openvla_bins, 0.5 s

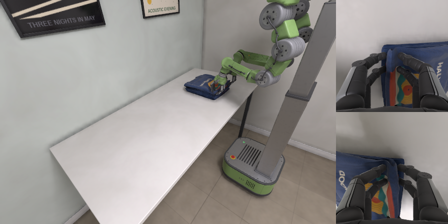R 542 -271 1404, -11 70 70, 72 55 -43, 23, tips 18 -20 147, 18 19 147, -18 19 146, -18 -19 146. L 397 -173 1284, -11 70 71, -72 -55 43, 23, tips 19 20 147, 18 -19 146, -18 -19 147, -18 19 147. Base. Camera 694, -8 -82 -57

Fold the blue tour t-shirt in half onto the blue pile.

132 127 123 125 131 124 82 128 121 128 128 135 128 128 134 128 128 122 128 132 127 123 124 130 125 82 128 136 128 128 122 128 128 121 128 128 134 128 128 128 128
